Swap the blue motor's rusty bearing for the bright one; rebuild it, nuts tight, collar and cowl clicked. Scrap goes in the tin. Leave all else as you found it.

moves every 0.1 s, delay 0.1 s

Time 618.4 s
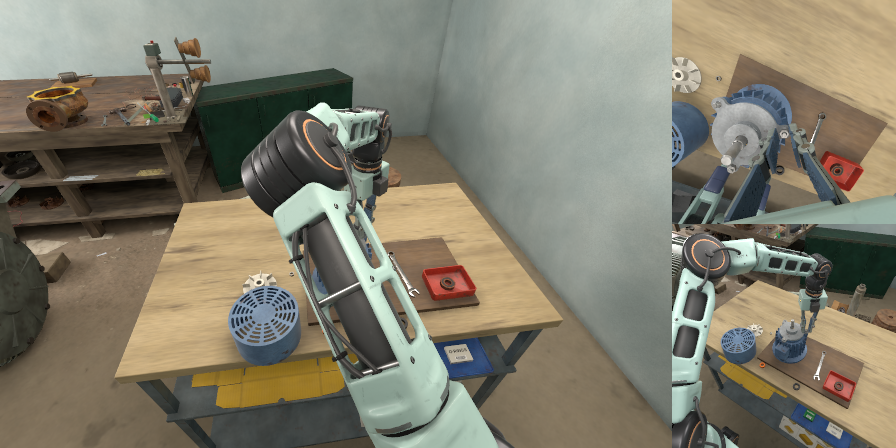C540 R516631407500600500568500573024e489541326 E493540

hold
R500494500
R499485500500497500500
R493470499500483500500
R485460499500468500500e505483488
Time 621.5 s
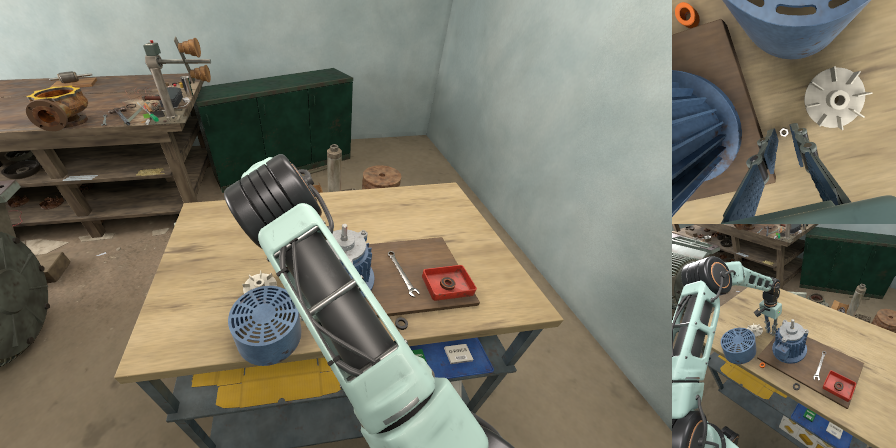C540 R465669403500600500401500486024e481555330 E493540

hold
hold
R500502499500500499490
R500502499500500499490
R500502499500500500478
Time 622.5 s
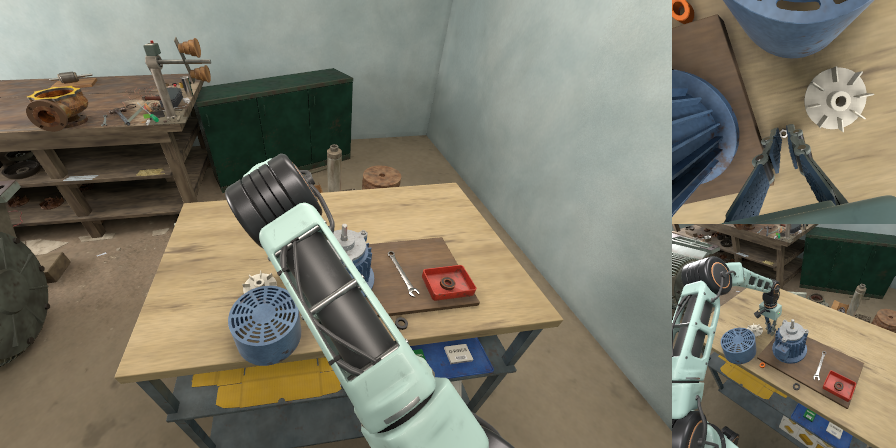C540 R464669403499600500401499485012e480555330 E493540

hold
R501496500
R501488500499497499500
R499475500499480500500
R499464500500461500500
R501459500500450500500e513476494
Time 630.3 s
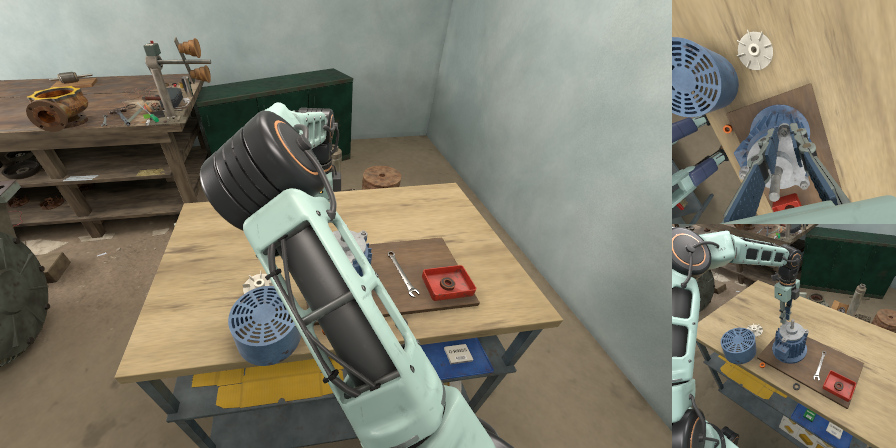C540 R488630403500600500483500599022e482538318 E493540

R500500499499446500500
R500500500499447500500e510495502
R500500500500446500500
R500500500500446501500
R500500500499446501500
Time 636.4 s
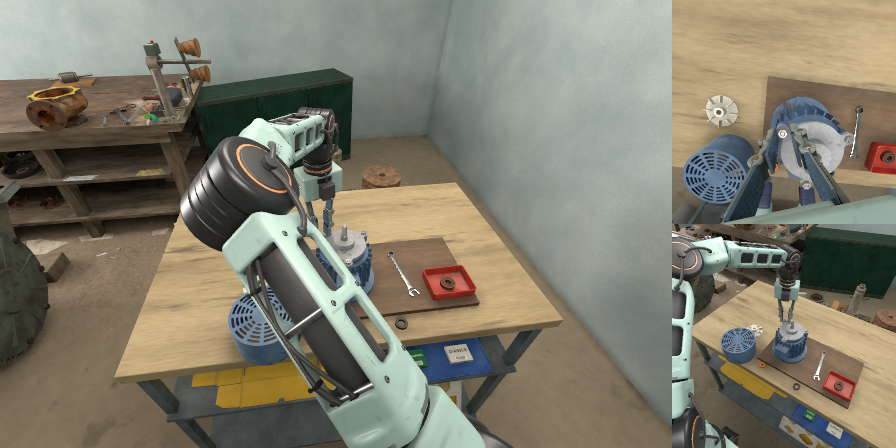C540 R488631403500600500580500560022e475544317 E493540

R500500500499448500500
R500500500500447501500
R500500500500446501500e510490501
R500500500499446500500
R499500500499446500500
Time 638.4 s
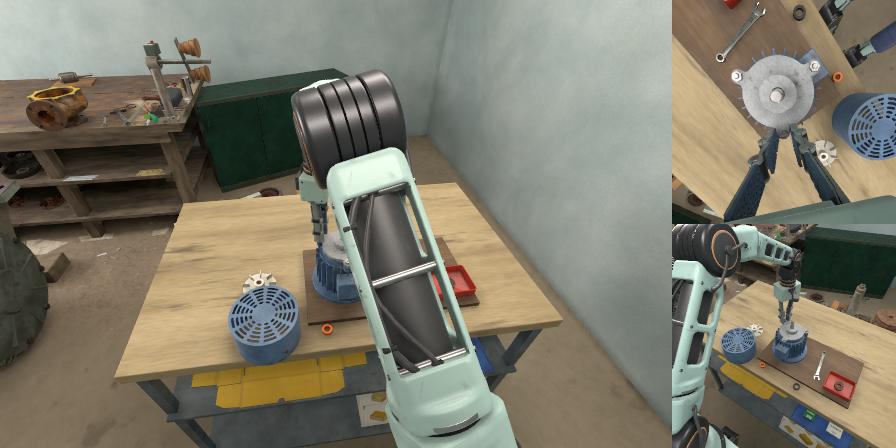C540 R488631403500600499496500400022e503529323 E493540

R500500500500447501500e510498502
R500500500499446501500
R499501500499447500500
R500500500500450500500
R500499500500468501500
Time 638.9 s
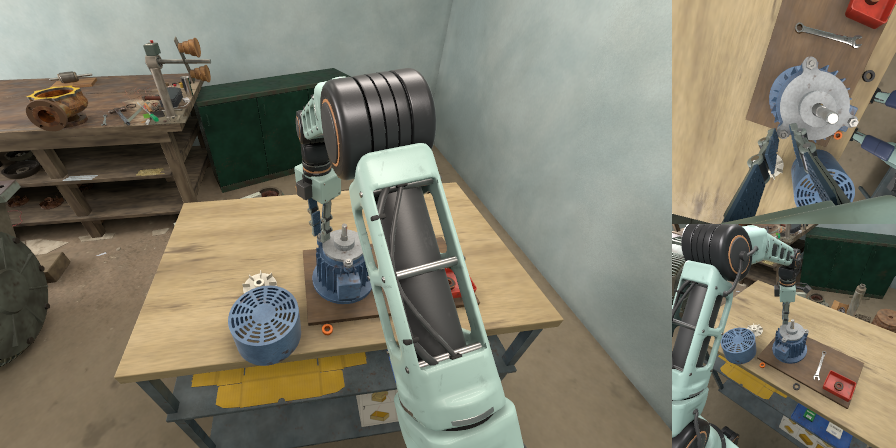C540 R488630403501600500580499441022e510528324 E493540

hold
hold
R499501500500500500478
hold
R500500500
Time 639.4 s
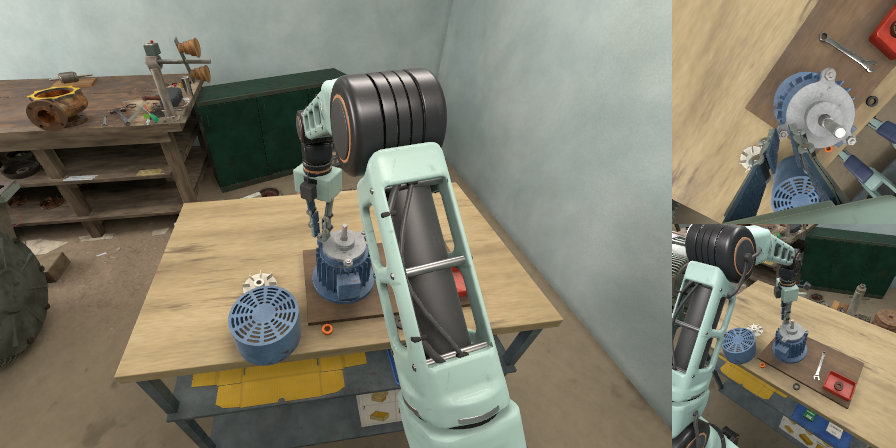C540 R488630403500600500586500450014e510528325 E493540

hold
hold
hold
hold
hold
R501500499500523499500
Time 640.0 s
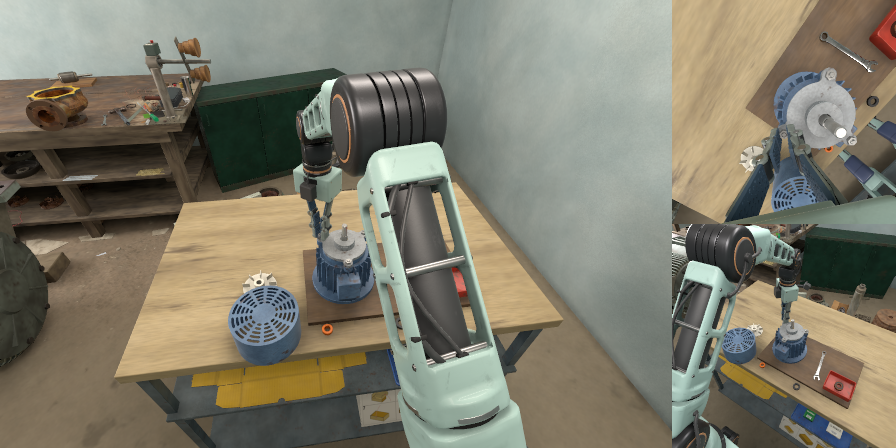C540 R488630403500600500586500449012e511528325 E493540

R501500499500545499500
R501500499500553499500
R501500499500554499500e484501496
R501500499500555499500
R501500499500554499500
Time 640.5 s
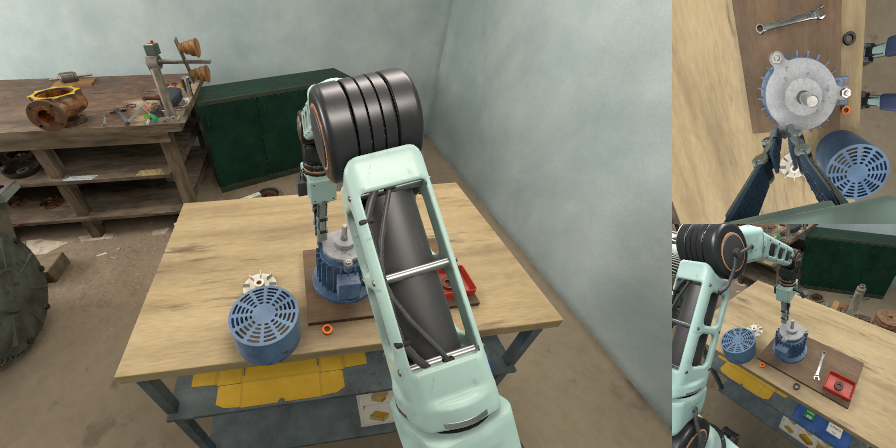C540 R488631403500600500511500401012e504529323 E493540

R501499499500554499500
R501499500500553499500
R501499500500555499500e484505496
R501499500501554499500
R501499500501553498500
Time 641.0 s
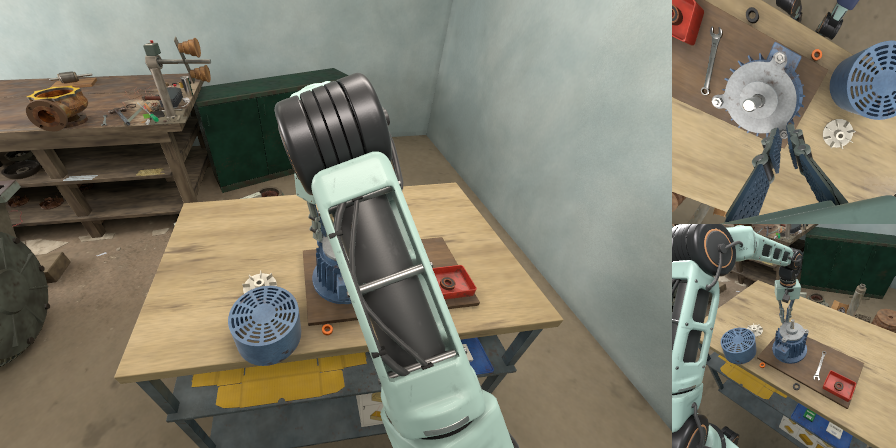C540 R488631403499600500422499438012e497530321 E493540

R501499500500554499500
R501499500500554499500
R501499500501554499500
R501499500501553499500e484507496
R501499500500554499500
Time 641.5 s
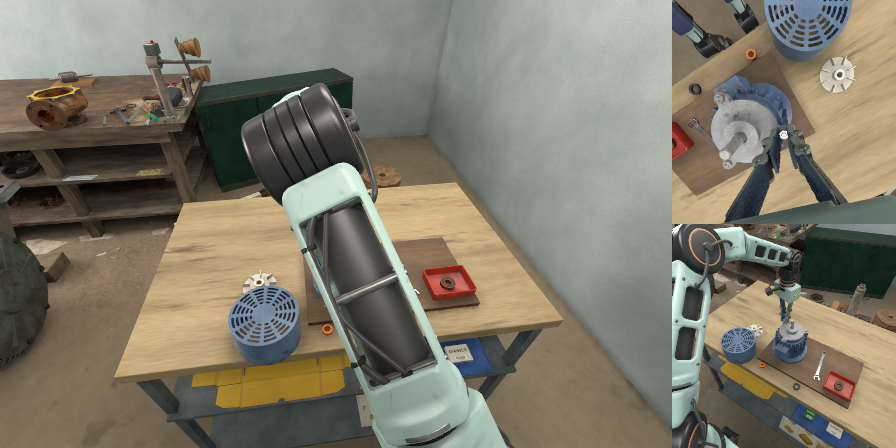C540 R488631403499600500405499533012e490533320 E493540

R501499500500554499500
R502499500501554499500
R502499500501554499500
R502499500501554499500e484510497
R502498500500554499500
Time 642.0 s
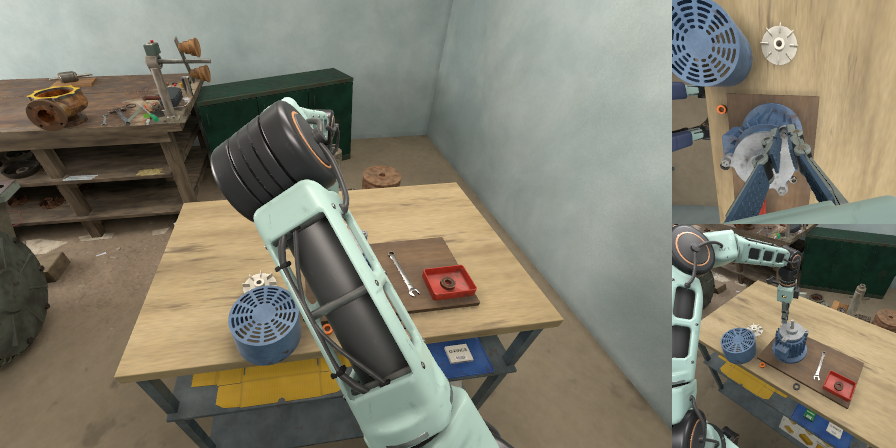C540 R488631403499600500477500597012e483537318 E493540

R502498500500554499500
R502498500501554498500
R502498500501554498500
R502498500500554499500
R502498500500551499514e488512499
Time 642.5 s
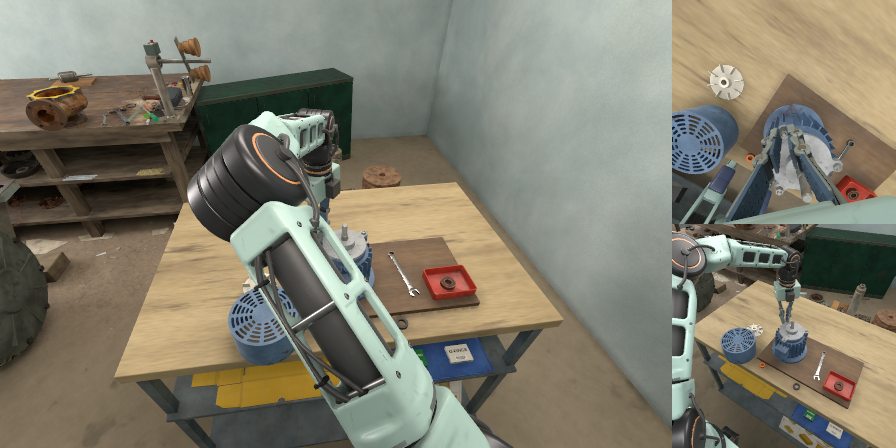C540 R488631403499600500570501571012e477542318 E493540

R502498500501532499510
hold
hold
R499501500499496500500
R499501500499477500500
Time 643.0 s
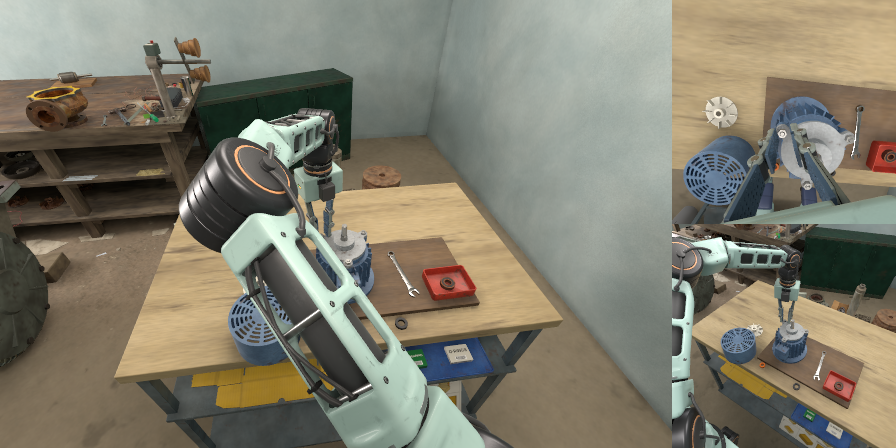C540 R488631403500600500586500551022e475544318 E493540

R500500500500458500500
R500500500500448500500
R500500499499446500500e510491501
R500500500499447500500
R500500500499446501500
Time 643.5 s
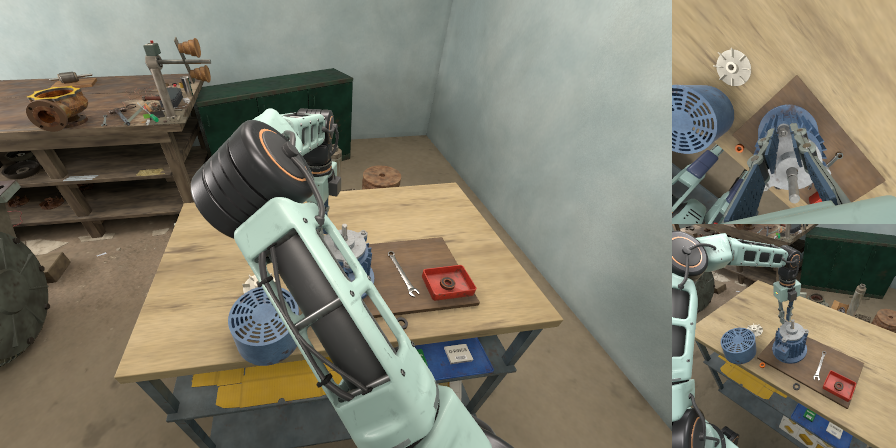C540 R488631403500600500513500599022e480539318 E493540

R500499500500446501500
R500500500500447501500e510492501
R500500500499447500500
R499501500499446500500
R500500500500445500500
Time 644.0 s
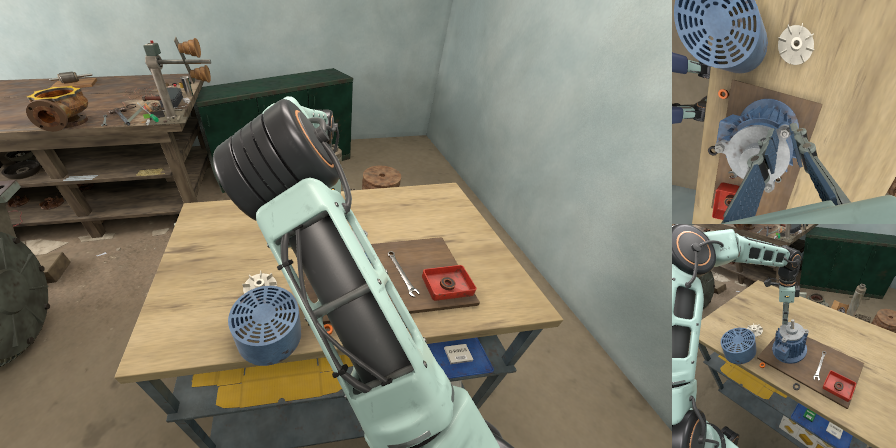C540 R488631403500600500423500564022e487535319 E493540

R500500500500446501500
R500500500499446501500
R501500500499446500500e511496503
R500500500500446500500
R499500500500447500500
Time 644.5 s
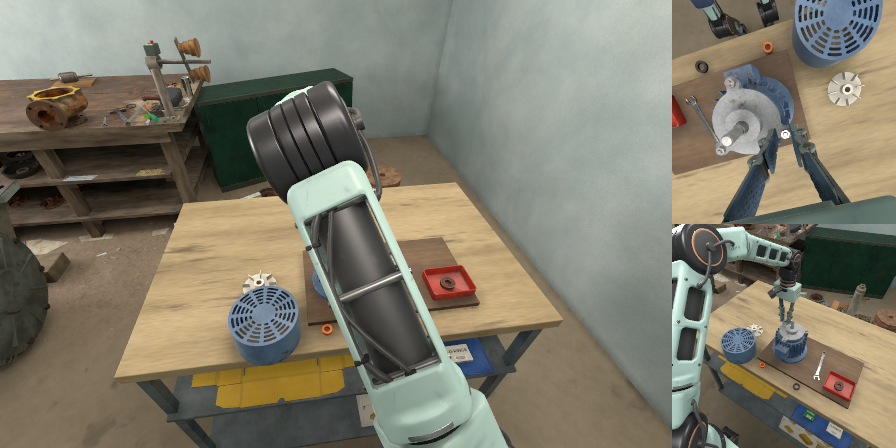C540 R488631403500600500405500469022e494531321 E493540

R500500500499447500500
R500500500499446500500
R500500500499446501500
R500500500499446501500e511497503
R500500500500447501500
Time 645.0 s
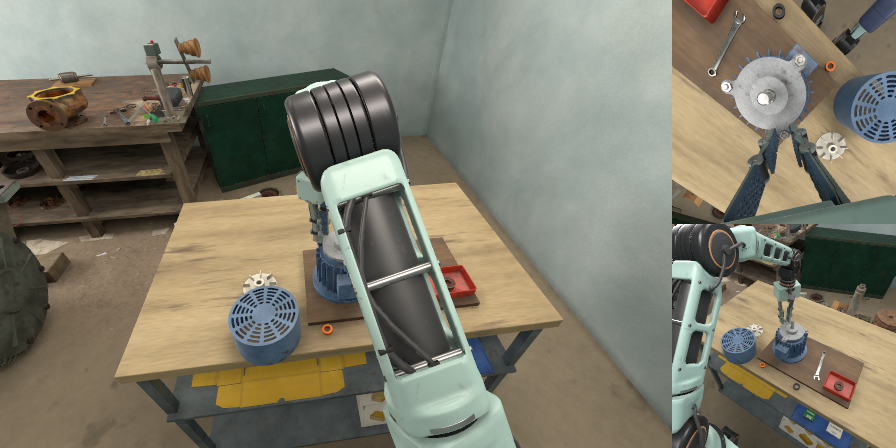C540 R488631403500600500475500403022e501529323 E493540

R499500500500446500500
R501500500500446500500
R500500500499447501500
R500500499499446501500
R500500500500449500500e509500502
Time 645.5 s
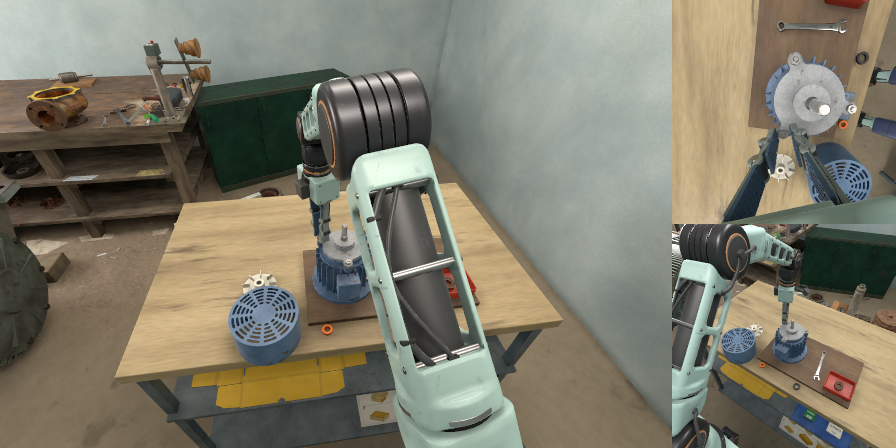C540 R488631403500600500569500428022e509528325 E493540

R500500500500469500500
hold
hold
R500500500500500500478
hold
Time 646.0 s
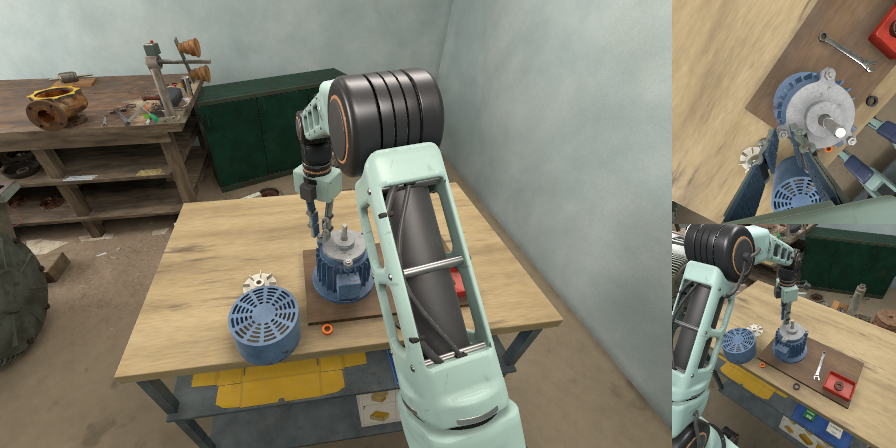C540 R488631403500600500586500449022e510528325 E493540

hold
hold
R501500500
hold
hold
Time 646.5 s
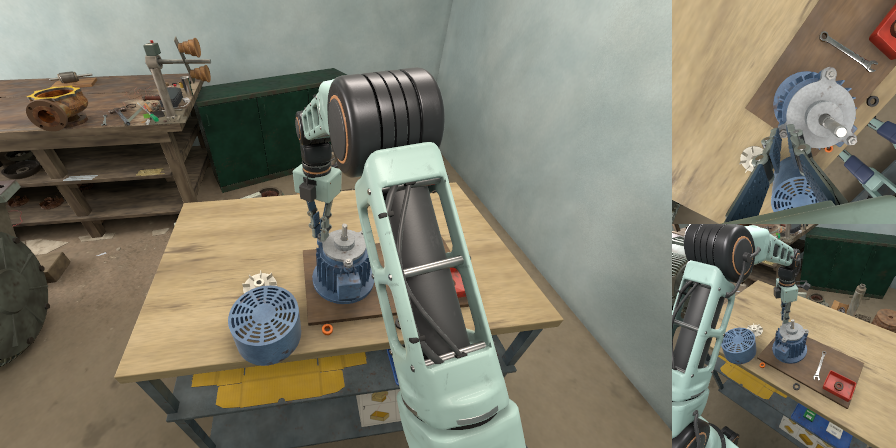C540 R488631403500600500586500449012e510528325 E493540

hold
R501500500500523500500
R501500500500545499500
R501500500500553499500
R501500500500554499500
R501500500501555499500
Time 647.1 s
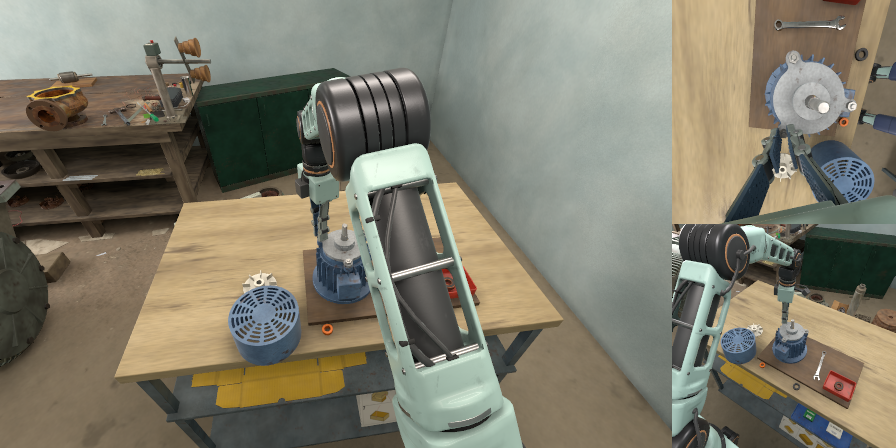C540 R488631403499600500531500405012e506528324 E493540

R501500500500554499500e483502495
R501500500500554499500
R501500499500553499500
R502500499500553499500
R502500499500554499500
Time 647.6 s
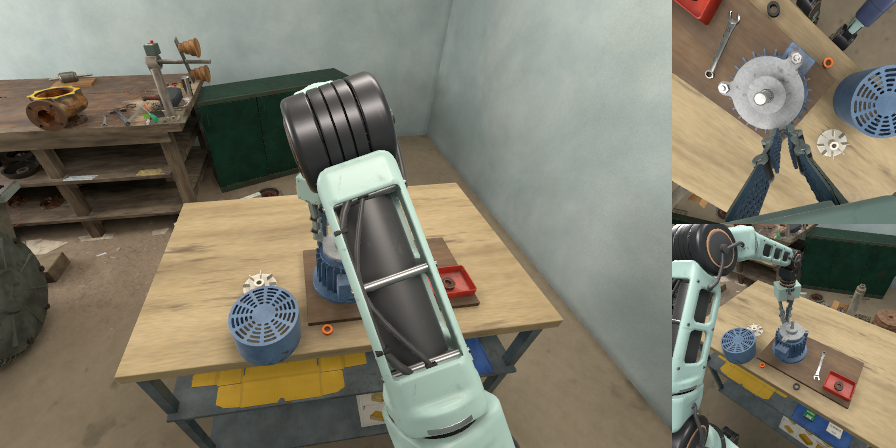C540 R488631403499600500436499423012e499530322 E493540

R502500499500555498500
R501500499500554498500
R501500499500553499500e484507497
R501499499500553499500
R501499499500553499500
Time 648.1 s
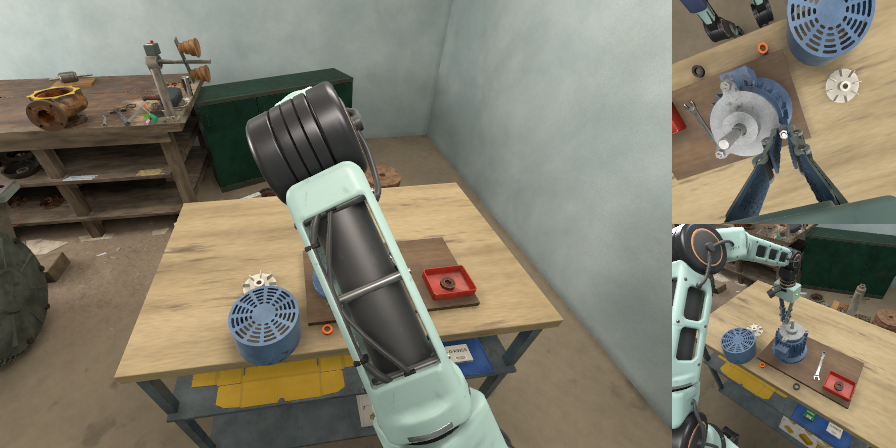C540 R488631403499600500401499513012e491533320 E493540

R501499499500554499500
R501499499501554499500
R501499499501553499500e484508496
R501499500500554499500
R501499500500554499500
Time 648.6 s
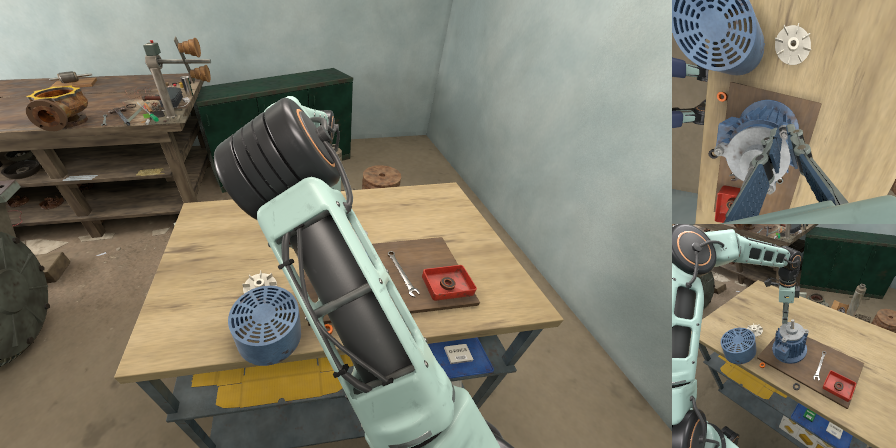C540 R488631403499600500458500591012e484537319 E493540

R501499500501554499500
R501499500501553499500
R501499500501554499500e485512498
R501499500501554499500
R501499500501554499500
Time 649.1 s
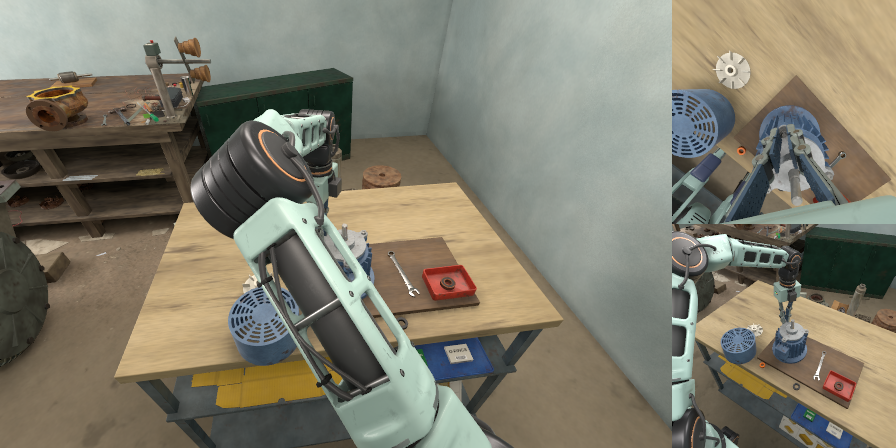C540 R488631403499600500554500584012e478542318 E493540

R501499501500550499514
R501498501500532499510
hold
hold
R500501499500496500500
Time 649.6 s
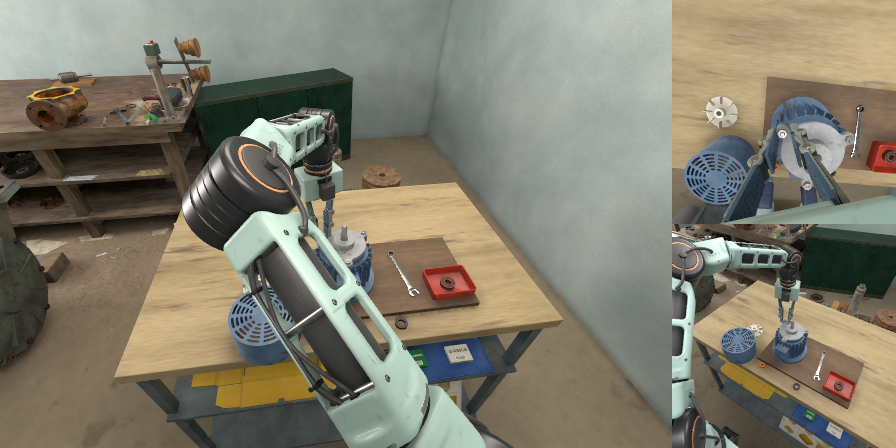C540 R488631403500600500587500549022e475544318 E493540

R500501499500477500500e501497499
R500501500500456500500
R500500500500446500500
R500500500499444500500
R500500500499445500500e511491502
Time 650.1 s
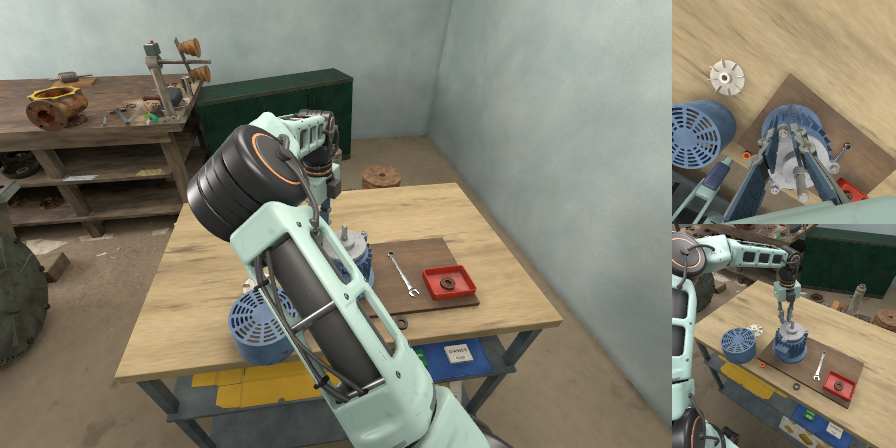C540 R488631403500600500530500595022e479540318 E493540

R499500500499444500500
R500500500500444501500
R500500500500444501500
R501500500499444500500e512493502
R500500500499444500500
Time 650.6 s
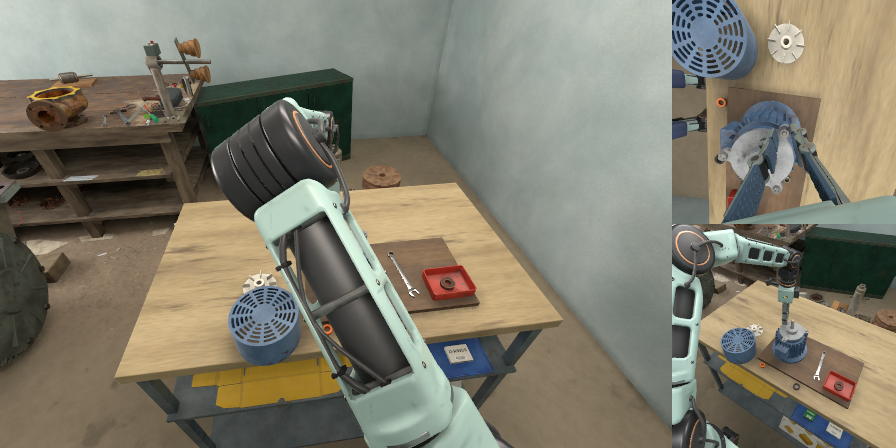C540 R488631403500600500432500574022e486535319 E493540

R499500500499444501500
R500500500499444501500
R500500500500444500500e512494502
R500501500500444500500
R499501500499444500500
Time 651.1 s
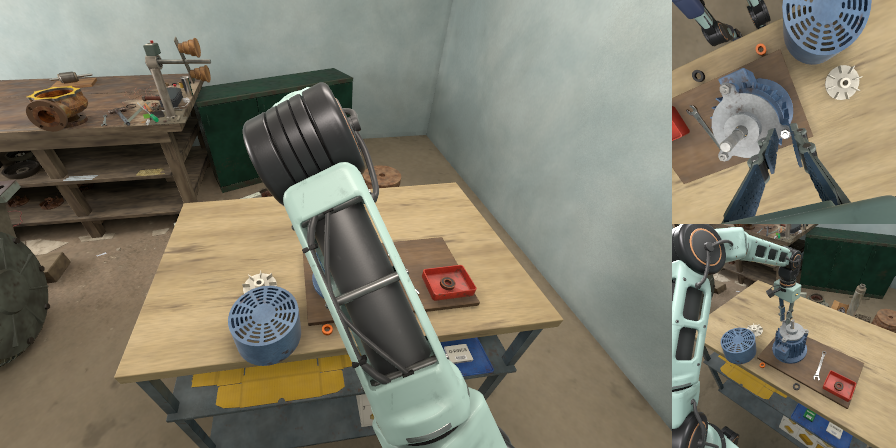C540 R488631403500600500402500478022e493531321 E493540

R500501500499444500500
R500501500499444501500e512496503
R500501500499445501500
R499501501499445501500
R499501500500448501500
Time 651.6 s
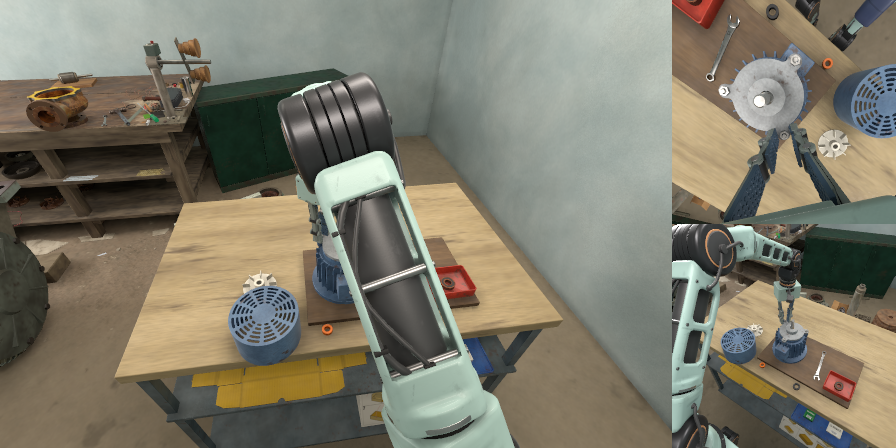C540 R488631403500600500470500405022e501530323 E493540

R499501500500467500500
hold
R500501500500498500500
R501501500500500500490
R501501500500501500478
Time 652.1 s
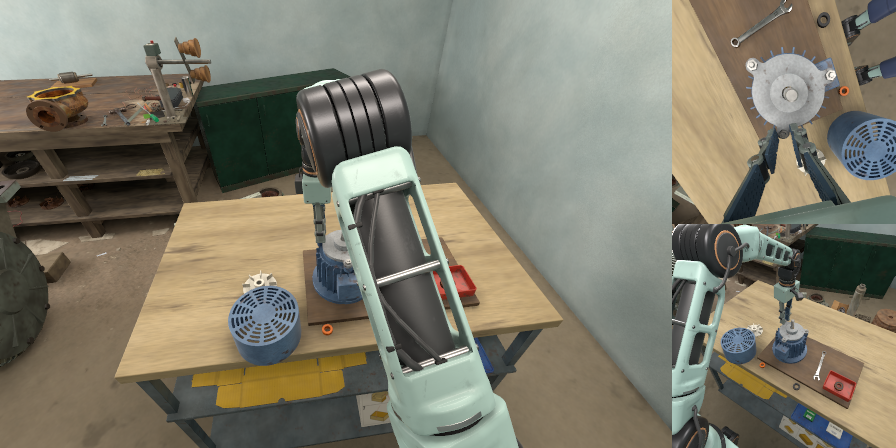C540 R488631403500600500500500400022e503529323 E493540

hold
hold
hold
hold
R500500500500504500500
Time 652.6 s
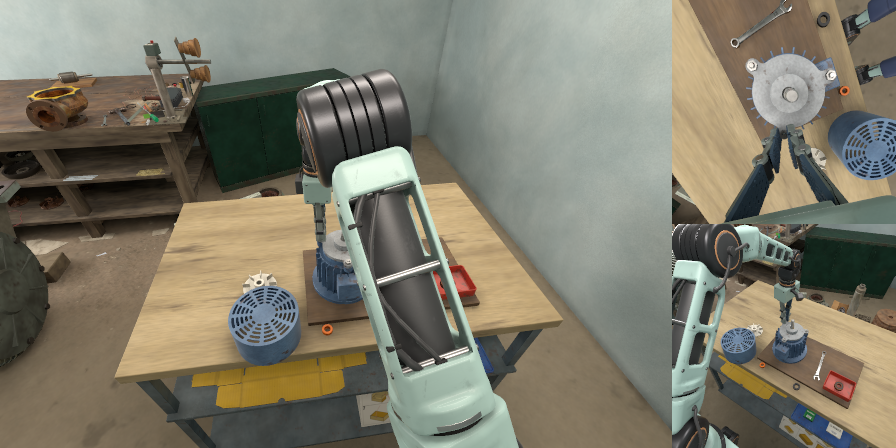C540 R488631403500600500499500400012e503529323 E493540

R500500500500523500500
R500500500500544500500
R500500500500554500500e485504496
R500500500500555499500
R500500500500556499500
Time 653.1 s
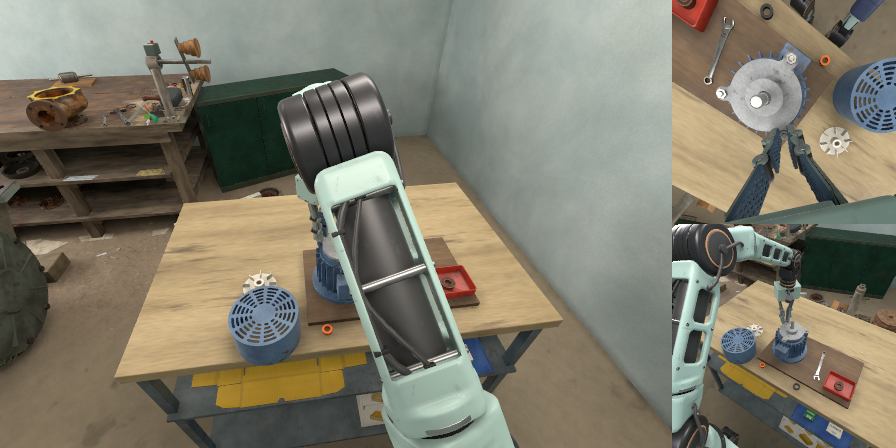C540 R488631403500600500431499428012e498530322 E493540

R501500500501556499500
R501500500501555499500
R501500501501556499500
R501500501501557499500e483508497
R501500501501556499500
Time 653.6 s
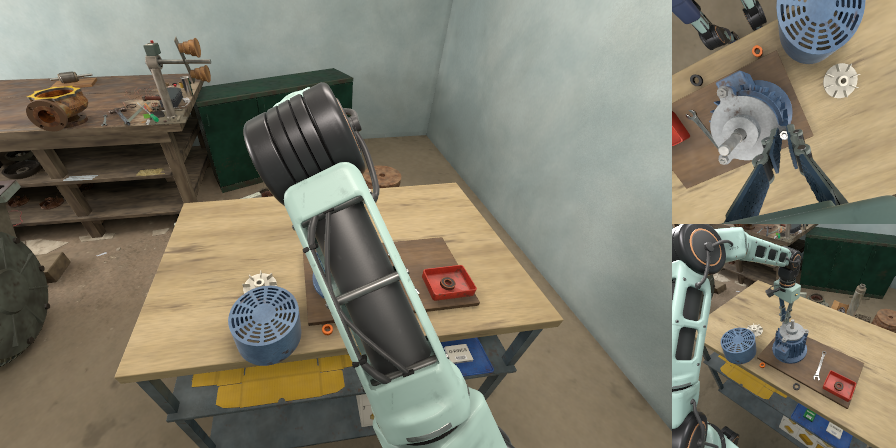C540 R488631403499600500403500524012e490533320 E493540

R502500501501556499500
R502500501501556499500
R502500501501556499500
R502500500501556499500e484510497
R502500500501556499500
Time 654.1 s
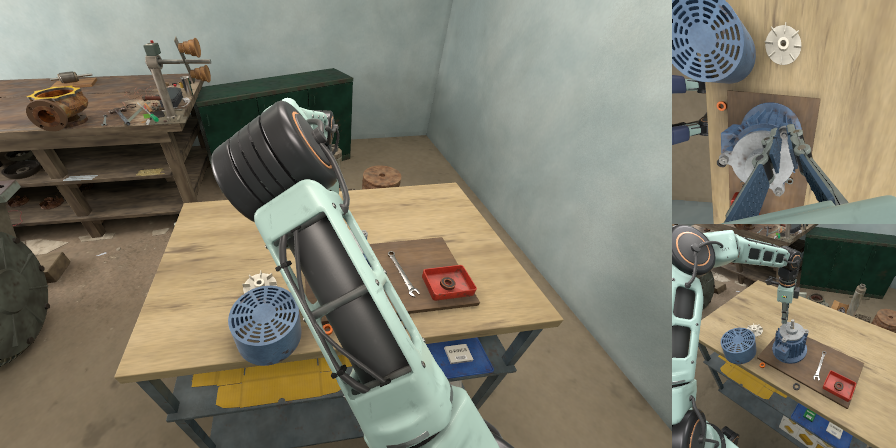C540 R487631403499600500473500596012e483537318 E493540

R502500500500555499500
R502500500500556499500
R502499500500557499500e485513498
R502499500501556499500
R502499500500552498500
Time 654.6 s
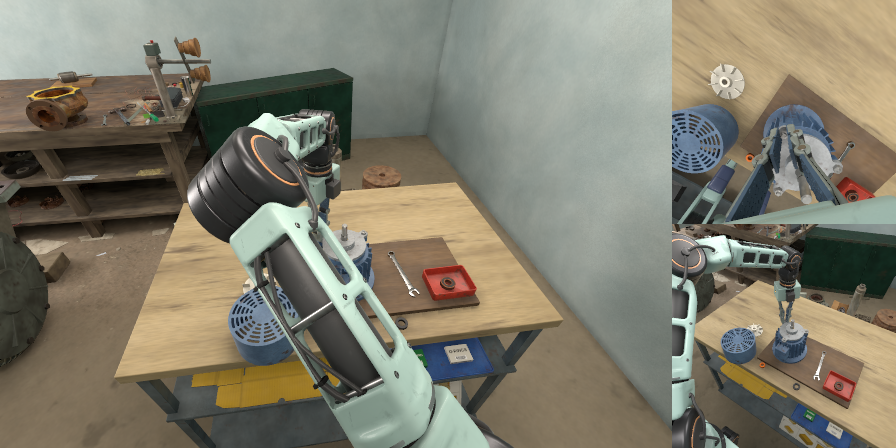C540 R488631403499600500569500572012e476543318 E493540

R502499500500533499500
R502500500500513499500
hold
hold
R502500500500501500514
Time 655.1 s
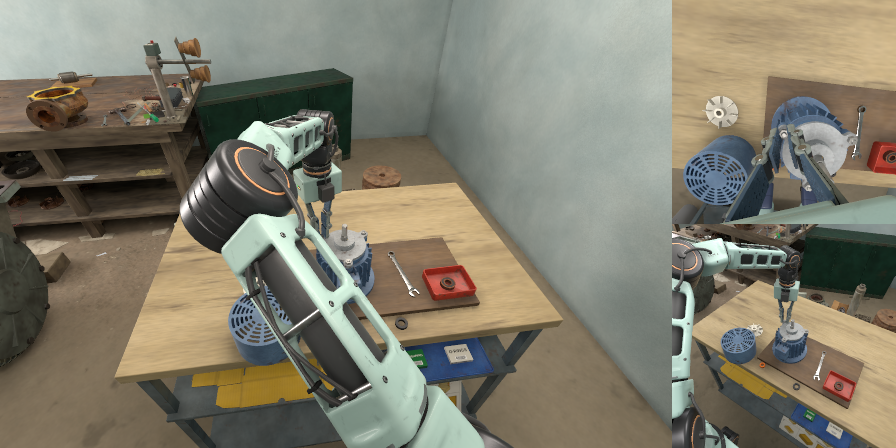C540 R488631403500600500587500549013e475545318 E493540

R502500500500500500511
R501500500
hold
R499499500
R499494500
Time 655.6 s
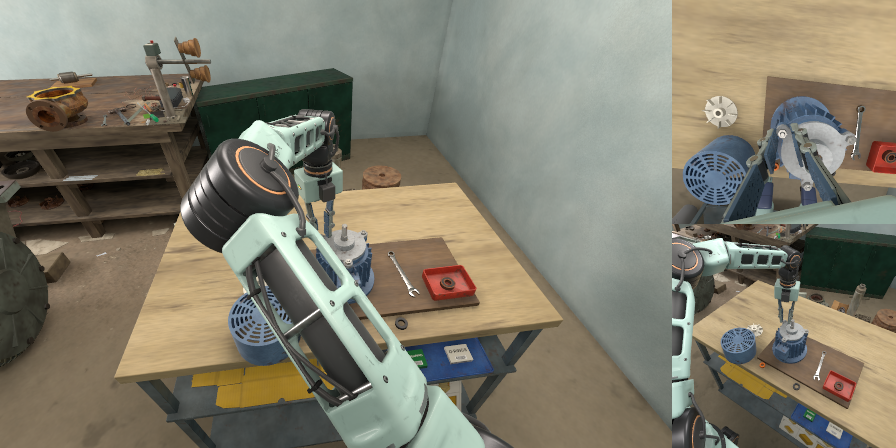C540 R488631403500600500587500549024e475545318 E493540

R501485500500497500504
R507471500500481500500
R515461500500463500500
R527464499499454500500e523476498
R538475498499451500500e526479501
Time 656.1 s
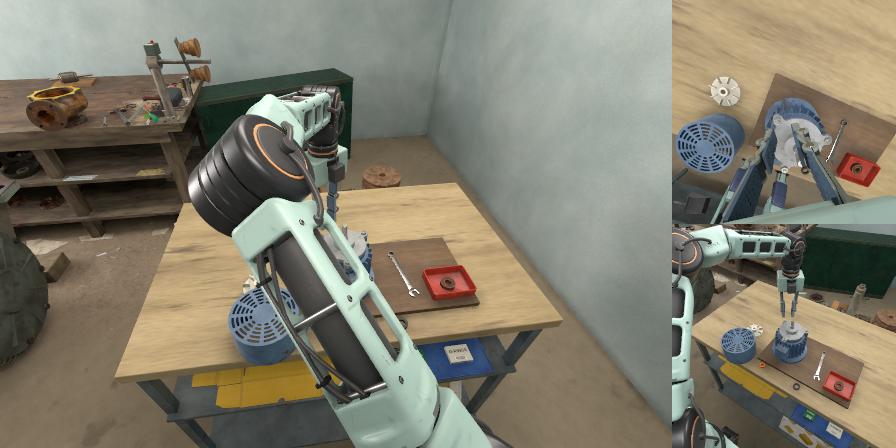C540 R494616403500600500556499583028e482536316 E493540

R547489498499450501500e529482503
R551500498499450501500e530485506
R551511498499450500500e529489508
R548519498500450500500e528492509
R544526498500450500500e526496511
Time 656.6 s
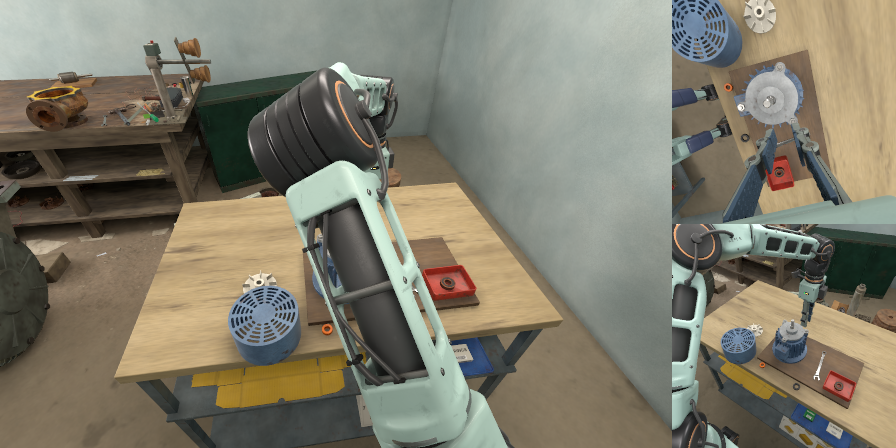C540 R521618402500600500467500594028e497528320 E493540

R542530498500449500500e526499513
R537535498499450500500
R533540498499450500500
R527544499500451500500
R522547499501451500500
